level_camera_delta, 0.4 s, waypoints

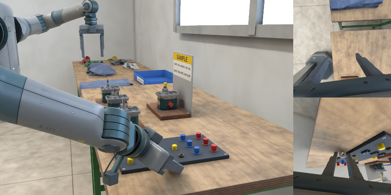R 63 345 655, 51 60 61, -64 -20 74, 32. L -303 154 1583, 0 100 1, 93 0 37, 95. Base. Camera 368, 0 25 97, 100 1 0

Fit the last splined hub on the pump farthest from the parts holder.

R500501500500500500468 L500500500500500500500 B500500500
